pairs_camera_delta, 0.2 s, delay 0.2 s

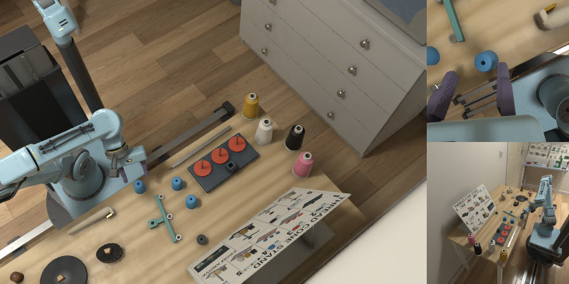R -265 111 1242, 18 84 52, -94 29 -15, 54. Base. Camera 1228, -1 -47 -88

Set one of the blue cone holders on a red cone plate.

position x=+9 y=+22 z=+20 rotation rx=+0.0 ry=-0.3 rz=-0.4 | base forward=+0 left=+0 turn_left=+0.0
